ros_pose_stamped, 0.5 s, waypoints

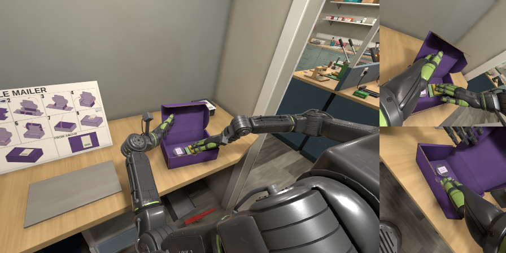R 467 43 887, -16 0 -99, 86 50 -14, 31, tips 56 104 74, 27 143 97, 4 156 99, -18 145 98, -40 123 85. L 535 164 1012, -14 -96 -25, -99 11 10, 28, tips 55 -104 74, 27 -143 97, 5 -151 105, -18 -145 98, -39 -123 85. Base. Camera 8 404 1454, 73 -37 -58, -39 -91 10
right_pose: {position: {x: 0.4674, y: 0.0432, z: 0.8870}, orientation: {x: -0.501, y: -0.862, z: 0.039, w: 0.068}}
right_gripper: {position: 0.0307}
right_thumb: {thumb_x: 0.0557, thumb_y: 0.1039, thumb_z: 0.0744}
right_index: {index_x: 0.0270, index_y: 0.1434, index_z: 0.0969}
right_middle: {middle_x: 0.0044, middle_y: 0.1558, middle_z: 0.0990}
right_ring: {ring_x: -0.0175, ring_y: 0.1448, ring_z: 0.0976}
right_little: {little_x: -0.0401, little_y: 0.1226, little_z: 0.0851}
left_pose: {position: {x: 0.5345, y: 0.1637, z: 1.0116}, orientation: {x: 0.550, y: -0.569, z: 0.375, w: 0.483}}
left_gripper: {position: 0.0278}
left_thumb: {thumb_x: 0.0554, thumb_y: -0.1042, thumb_z: 0.0741}
left_index: {index_x: 0.0266, index_y: -0.1430, index_z: 0.0973}
left_middle: {middle_x: 0.0049, middle_y: -0.1510, middle_z: 0.1049}
left_ring: {ring_x: -0.0176, ring_y: -0.1450, ring_z: 0.0976}
left_little: {little_x: -0.0394, little_y: -0.1227, little_z: 0.0853}
base: {forward: 0.0000, left: 0.0000, turn_left: 0.000}

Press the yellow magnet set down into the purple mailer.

right_pose: {position: {x: 0.4631, y: 0.0405, z: 0.8784}, orientation: {x: -0.501, y: -0.859, z: 0.063, w: 0.085}}
right_gripper: {position: 0.0155}
right_thumb: {thumb_x: 0.0557, thumb_y: 0.1043, thumb_z: 0.0745}
right_index: {index_x: 0.0268, index_y: 0.1428, index_z: 0.0975}
right_middle: {middle_x: 0.0025, middle_y: 0.1381, middle_z: 0.1158}
right_ring: {ring_x: -0.0170, ring_y: 0.1438, ring_z: 0.0988}
right_little: {little_x: -0.0397, little_y: 0.1226, little_z: 0.0858}
left_pose: {position: {x: 0.4885, y: 0.2176, z: 1.0182}, orientation: {x: 0.550, y: -0.569, z: 0.374, w: 0.484}}
left_gripper: {position: 0.0303}
left_thumb: {thumb_x: 0.0554, thumb_y: -0.1045, thumb_z: 0.0742}
left_index: {index_x: 0.0268, index_y: -0.1438, index_z: 0.0965}
left_middle: {middle_x: 0.0046, middle_y: -0.1566, middle_z: 0.0979}
left_ring: {ring_x: -0.0175, ring_y: -0.1454, ring_z: 0.0972}
left_little: {little_x: -0.0394, little_y: -0.1228, little_z: 0.0852}
